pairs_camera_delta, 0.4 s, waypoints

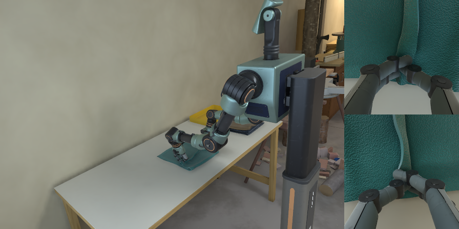R 228 227 1744, -21 96 17, -69 -27 67, 0, tips 0 8 140, 12 -4 143, -12 15 145. L 69 292 1612, 28 75 61, 73 24 -64, 0, tips 0 4 143, 12 7 142, -12 -8 145. Base. Camera 876, -10 -93 -35

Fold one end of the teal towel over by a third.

R: position x=+0 y=+0 z=+0 grip=+40 thumb thumb_x=+0 thumb_y=-37 thumb_z=+6 index index_x=+0 index_y=+29 index_z=+4 middle middle_x=+0 middle_y=+16 middle_z=+2 | L: position x=+0 y=+0 z=+0 grip=+46 thumb thumb_x=+0 thumb_y=+30 thumb_z=+2 index index_x=+0 index_y=-37 index_z=+5 middle middle_x=+0 middle_y=-24 middle_z=+1 | base forward=+0 left=+0 turn_left=+0.0
